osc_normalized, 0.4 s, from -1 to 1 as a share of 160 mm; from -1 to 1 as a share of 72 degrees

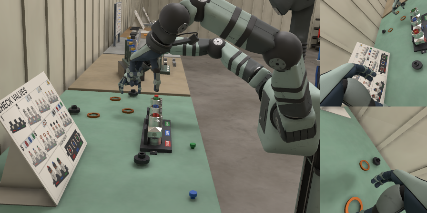R 670 -342 109, -1 -1 -100, 97 24 -1, 65, tips 13 1 105, 20 78 105, 5 79 105, -8 34 56. L 504 347 315, -1 0 -100, -82 57 1, 66, tips 13 0 105, 20 -79 106, 5 -78 106, -8 -34 55. Base. Camera 365 1294 547, 10 -95 -29, -99 -12 5

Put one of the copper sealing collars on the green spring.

[0.085, -0.152, -0.332, 0.004, -0.002, -0.026, -0.61, 0.000, 0.000, 0.000, 0.000, 0.000, 0.000, 0.000, 0.000, 0.000, 0.000, 0.000, 0.000, 0.001, -0.002, 0.001, 0.000, 0.000, 0.000, -0.64, 0.000, 0.000, 0.000, 0.000, 0.000, 0.000, 0.000, 0.000, 0.000, 0.000, 0.000, 0.000, 0.000, 0.000, 0.000]
